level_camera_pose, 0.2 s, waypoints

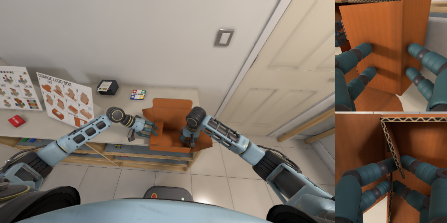R 120 608 277, 0 100 0, -100 0 7, 0, tips 18 3 124, 19 17 128, -19 6 125, -19 -8 126. L -88 566 297, 66 75 0, -75 65 11, 44, tips 19 29 131, 19 -32 131, -19 -29 131, -19 29 131. Base. Head 4 52. Camera 1447, 0 79 62, 100 0 0
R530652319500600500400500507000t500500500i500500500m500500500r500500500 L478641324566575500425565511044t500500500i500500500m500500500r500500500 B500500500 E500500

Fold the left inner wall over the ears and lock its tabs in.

R530653320500600500400500507000t500515488i500482493m500489493r500511494 L479645325554583515416551519027t500495500i500504500m500505500r500495500 E501499
